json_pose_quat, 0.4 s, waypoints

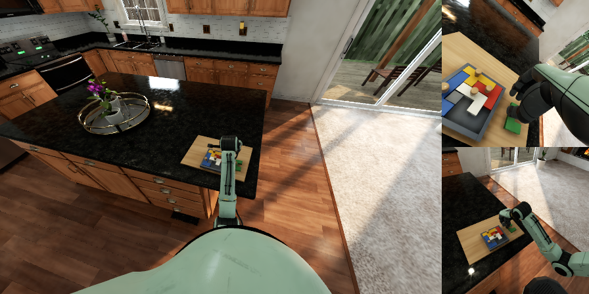R 660 119 90, 0 0 -100, 100 -6 0, 24, tips 19 35 148, 31 78 150, 8 78 150, -13 48 80. Base. Camera 106 22 779, 65 19 -74, 28 -96 0
{"arm": {"position": [0.660, 0.119, 0.090], "rotation": [0.001, 0.728, 0.685, -0.002], "gripper": 0.024, "thumb": [0.019, 0.035, 0.148], "index": [0.031, 0.078, 0.150], "middle": [0.008, 0.078, 0.150], "ring": [-0.013, 0.048, 0.080]}, "base": [0.000, 0.000, 0.000]}

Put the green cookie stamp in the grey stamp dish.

{"arm": {"position": [0.652, 0.083, 0.076], "rotation": [0.002, 0.725, 0.689, 0.000], "thumb": [0.020, 0.035, 0.148], "index": [0.031, 0.077, 0.150], "ring": [-0.013, 0.049, 0.080]}}
